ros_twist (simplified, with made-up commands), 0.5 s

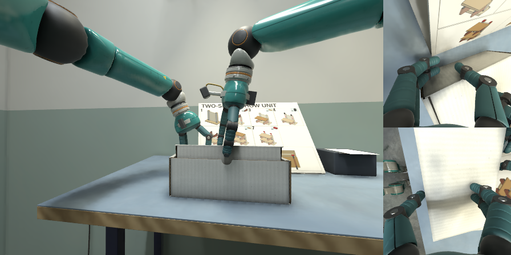R 559 -4 113, 5 17 -98, 100 1 6, 89, tips 0 -52 146, 12 52 147, -12 55 146. L 696 69 69, 9 -42 -90, -23 -89 39, 28, tips 0 23 146, 12 -22 147, -12 -22 147. Base. Camera 182 15 151, 99 17 1, 17 -99 0

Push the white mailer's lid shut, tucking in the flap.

right_twist: {linear: {x: -0.008, y: 0.001, z: -0.011}, angular: {x: 0.00, y: 0.10, z: 0.00}}
right_gripper: {position: 0.088}
right_thumb: {thumb_x: 0.000, thumb_y: -0.004, thumb_z: 0.000}
right_index: {index_x: 0.000, index_y: 0.003, index_z: 0.000}
right_middle: {middle_x: 0.000, middle_y: 0.002, middle_z: 0.000}
left_twist: {linear: {x: 0.000, y: 0.002, z: 0.004}, angular: {x: 0.00, y: 0.00, z: 0.00}}
left_gripper: {position: 0.028}
left_thumb: {thumb_x: 0.000, thumb_y: 0.000, thumb_z: 0.000}
left_index: {index_x: 0.000, index_y: 0.000, index_z: 0.000}
left_middle: {middle_x: 0.000, middle_y: 0.000, middle_z: 0.000}
cmd_vel: {linear: {x: 0.000, y: 0.000}, angular: {z: 0.000}}
